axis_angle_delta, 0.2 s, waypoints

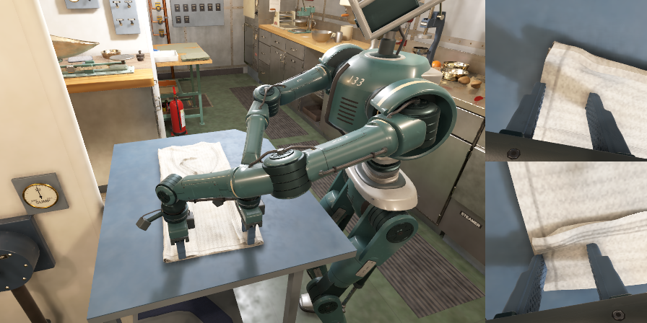R 405 164 842, 0 1 -100, 23 -97 -1, 44. L 599 207 843, 0 -1 -100, 23 -97 1, 44. Base. Camera 457 805 1490, -5 -85 -52, -100 6 0

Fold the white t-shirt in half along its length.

right position: 0.0 0.0 -0.6
left position: 0.0 0.0 -0.6; rotation: 0.01 -0.02 1.00 0.8
base: 0.0 0.0 0.0
